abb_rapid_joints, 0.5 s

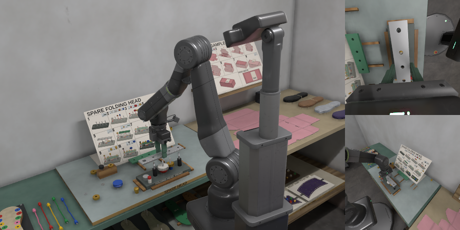R joints -30 23 107 0 50 108, 412 131 940, 0 0 -100, -98 -21 0, 40. Torso joints 440. Base. Camera -876 551 1699, 86 -33 -39, -38 -92 -7
MoveAbsJ [-30.3,23.5,106.7,0.1,49.6,108.1], vmax, fine, tool0;
g_MoveTo 39.8;
Set_torso [440.2];
Set_base [0.0,0.0,0.0];

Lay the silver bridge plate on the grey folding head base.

MoveAbsJ [-30.6,24.2,106.9,0.1,49.0,109.8], vmax, fine, tool0;
g_MoveTo 0.5;
Set_base [0.2,-0.1,0.0];
